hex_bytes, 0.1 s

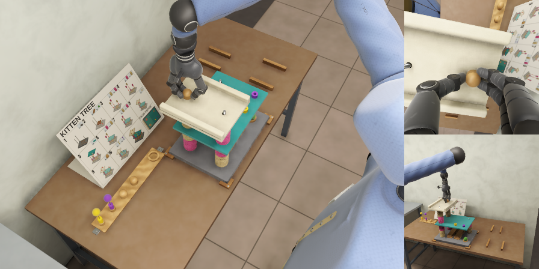R -61 1128 945, 1 100 0, -91 1 42, 20, tips 0 -21 175, 15 20 176, -15 22 177. Base. Camera 1501, -1 83 56, 100 1 0

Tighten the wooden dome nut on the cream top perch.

800800800800800800F73800800800800800800800800800800800800
